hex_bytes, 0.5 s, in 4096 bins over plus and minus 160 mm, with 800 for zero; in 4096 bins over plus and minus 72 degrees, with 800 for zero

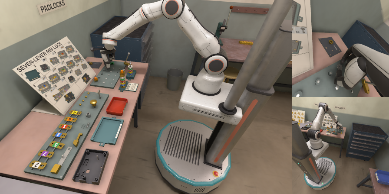R -281 604 1051, 0 100 0, -40 0 92, 16, tips 24 40 154, 24 93 156, 9 62 101, -14 58 87, -31 57 79. Base. Camera 1443, 2 65 76, 100 -3 0

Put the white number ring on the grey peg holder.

7F87F7781800800800E1C8008008008008008008007FD81080280183980D7F981E800800800
